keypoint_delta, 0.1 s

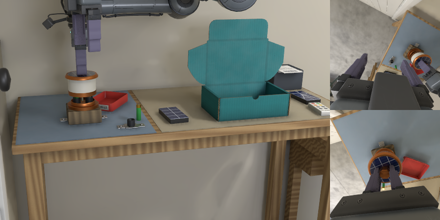R -239 301 1303, 0 100 0, -19 0 98, 27. L -186 189 1096, 0 100 0, -47 0 88, 94. Base. Camera 453, 0 31 95, 100 -1 0

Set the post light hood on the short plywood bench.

R493471509493500527504500475 L500500500 B500500500
